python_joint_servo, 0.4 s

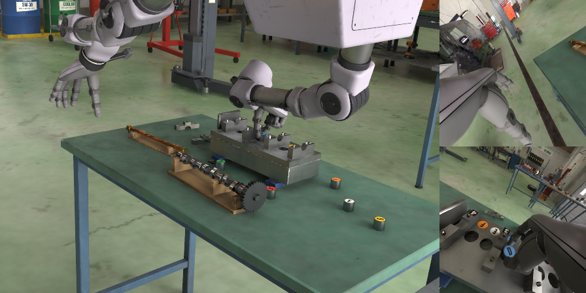R joints 10 16 73 -22 -79 103, 464 -510 109, 17 -2 -98, -14 -99 0, 12, tips 15 26 124, 22 62 126, 5 45 63, -12 42 56, -28 40 51. L joints 59 -18 20 156 45 -156, 706 -47 209, 0 0 -100, -100 0 0, 96, tips 15 12 123, 26 -105 124, 5 -106 125, -16 -106 122, -40 -102 103. Torso joints 620. Base. Camera -437 791 609, 60 -73 -33, -76 -65 6
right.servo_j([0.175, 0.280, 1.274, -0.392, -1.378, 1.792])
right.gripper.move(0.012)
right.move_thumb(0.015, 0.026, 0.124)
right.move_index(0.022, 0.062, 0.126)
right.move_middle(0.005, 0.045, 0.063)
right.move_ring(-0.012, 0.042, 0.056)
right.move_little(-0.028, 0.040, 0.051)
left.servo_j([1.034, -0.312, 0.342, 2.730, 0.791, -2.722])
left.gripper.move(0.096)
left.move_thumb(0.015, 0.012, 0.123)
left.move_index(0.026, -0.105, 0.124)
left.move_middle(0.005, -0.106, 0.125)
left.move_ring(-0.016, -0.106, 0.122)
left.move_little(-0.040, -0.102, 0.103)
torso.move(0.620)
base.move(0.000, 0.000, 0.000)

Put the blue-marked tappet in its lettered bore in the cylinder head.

right.servo_j([0.178, 0.273, 1.241, -0.401, -1.350, 1.805])
right.gripper.move(0.000)
right.move_thumb(0.019, 0.045, 0.119)
right.move_index(0.020, 0.045, 0.119)
right.move_little(-0.027, 0.040, 0.051)
